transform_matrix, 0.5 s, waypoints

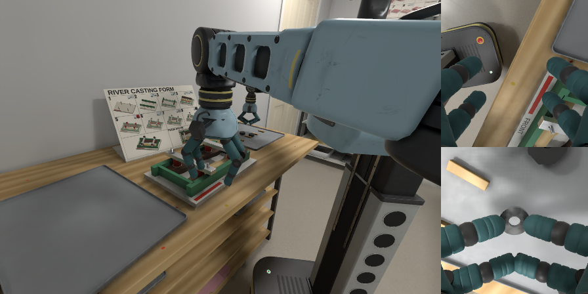R 289 -551 45, 0 0 -100, 100 -8 0, 12, tips 19 -14 109, 19 14 109, -19 6 107, -19 -6 107. L 393 237 172, 0 0 -100, 98 -22 0, 56, tips 19 36 131, 19 -36 131, -19 -36 131, -19 36 131. Base. Camera 351 587 376, 8 -92 -39, -99 -10 4
right matrix: 0.075 0.997 0.000 0.289 0.997 -0.075 0.000 -0.551 0.000 0.000 -1.000 0.045; gripper: 0.012; thumb: 0.019 -0.014 0.109; index: 0.019 0.014 0.109; middle: -0.019 0.006 0.107; ring: -0.019 -0.006 0.107
left matrix: 0.220 0.975 -0.001 0.393 0.975 -0.220 0.001 0.237 0.000 -0.001 -1.000 0.172; gripper: 0.056; thumb: 0.019 0.036 0.131; index: 0.019 -0.036 0.131; middle: -0.019 -0.036 0.131; ring: -0.019 0.036 0.131
base: 0.000 0.000 0.000

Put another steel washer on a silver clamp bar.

right matrix: 0.066 0.998 -0.001 0.312 0.998 -0.066 0.001 -0.456 0.001 -0.001 -1.000 0.068; gripper: 0.000; thumb: 0.019 -0.010 0.106; index: 0.019 0.007 0.104; middle: -0.019 0.000 0.103; ring: -0.019 0.000 0.103
left matrix: 0.220 0.975 -0.002 0.394 0.975 -0.220 0.000 0.236 0.000 -0.002 -1.000 0.172; index: 0.019 -0.037 0.131
